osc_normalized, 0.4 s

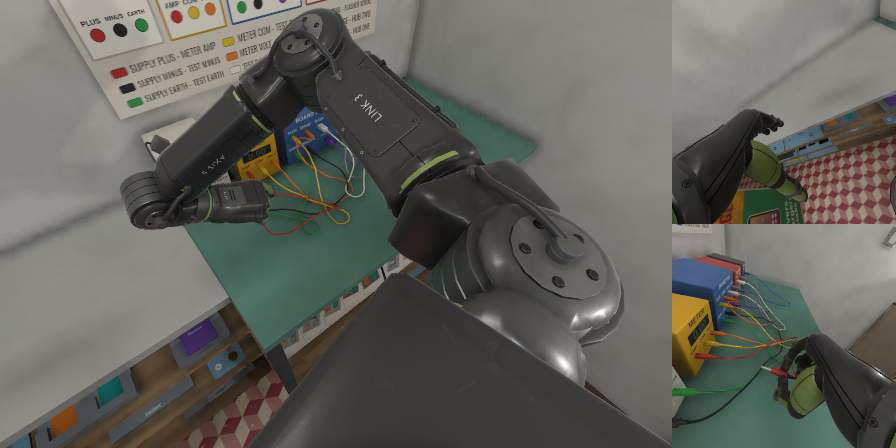R 465 -280 91, 25 -32 -91, -52 -84 15, 0, tips 18 35 106, 21 55 108, 6 46 62, -10 44 55, -22 42 50. L 332 328 258, 0 0 -100, -100 0 0, 96, tips 15 12 123, 21 -106 124, 4 -106 125, -13 -107 122, -28 -104 102. Base. Head -50 51. Camera 71 -57 571, 40 -48 -78, -77 -64 0

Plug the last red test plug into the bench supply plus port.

[0.430, 0.308, -0.101, -0.334, 0.009, 0.459, 1.00, 0.001, 0.021, -0.017, 0.001, -0.013, -0.007, 0.000, 0.000, 0.000, 0.000, 0.000, 0.000, 0.000, 0.000, 0.000, 0.000, 0.002, 0.000, 0.000, 0.000, 0.000, -1.00, 0.000, 0.000, 0.000, 0.000, 0.000, 0.000, 0.000, 0.000, 0.000, 0.000, 0.000, 0.000, 0.000, 0.000, 0.000, 0.000, 0.000, 0.000, 0.000, 0.000]
